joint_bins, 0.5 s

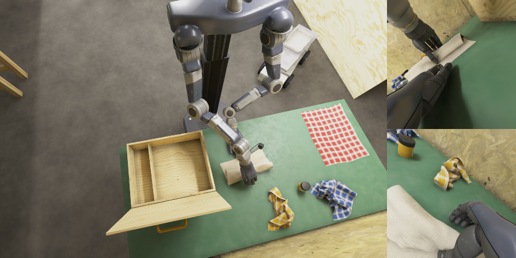R joints -6 40 -33 51 8 -49 29, 628 8 870, 1 11 -99, 99 14 2, 62, tips 15 9 125, 21 85 125, 4 85 125, -13 85 121, -28 88 109. L joints 17 22 -95 73 -37 -70 97, 446 -13 804, 33 6 -94, -94 -6 -33, 31, tips 55 -103 75, 27 -145 95, 4 -155 100, -18 -146 97, -40 -123 85. Torso joints 695. Base. Camera 774 -347 2060, -38 9 -92, 23 97 0

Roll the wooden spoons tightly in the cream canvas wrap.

128 129 128 127 128 129 128 152 128 132 128 128 125 128 128 127 128 128 123 128 128 123 128 128 128 128 128 128 128 128 41 128 128 128 128 130 130 128 130 129 129 128 129 128 128 128 128 128 128 128
